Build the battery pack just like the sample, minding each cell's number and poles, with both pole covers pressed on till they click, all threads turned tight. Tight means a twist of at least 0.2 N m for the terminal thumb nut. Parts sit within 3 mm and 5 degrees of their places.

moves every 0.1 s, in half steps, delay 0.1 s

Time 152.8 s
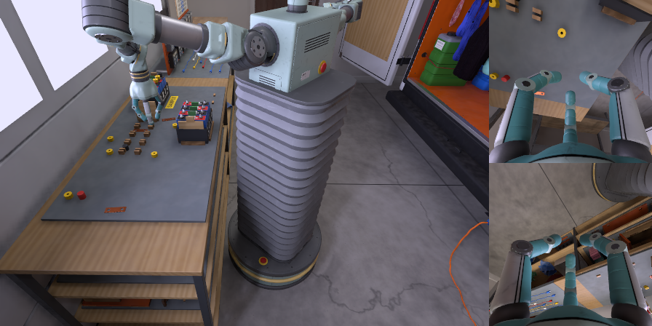C540 R564622616500600500409500458034t500475646i522512647m478512647e636556600 L412621472500600500572500569034t500525647i521488647m479488647e422526415

B506491463
B504495477
hold
hold
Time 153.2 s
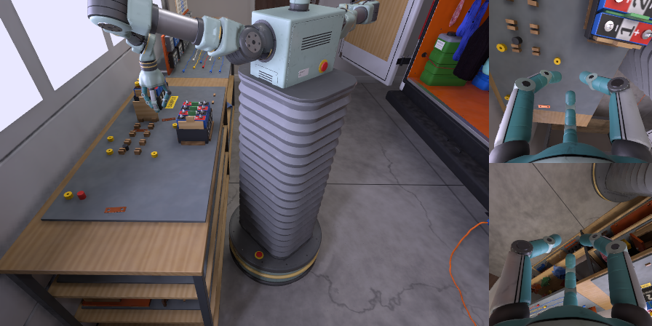C540 R578622618500600500405500467034t500475646i522512647m478512647e645555596 L412621488500600500578500562034t500525647i521488647m479488647e418526427

hold
hold
hold
hold
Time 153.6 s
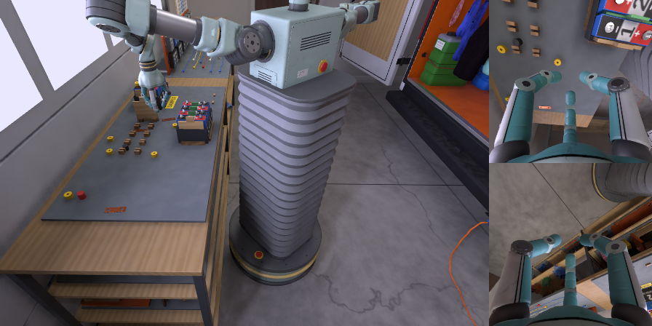C540 R578622617500600500406500467034t500475646i522512647m478512647e644555596 L412622487500600500578500562034t500525647i521488647m479488647e418526427

hold
hold
L498498493500496500500
L493496489502492501500
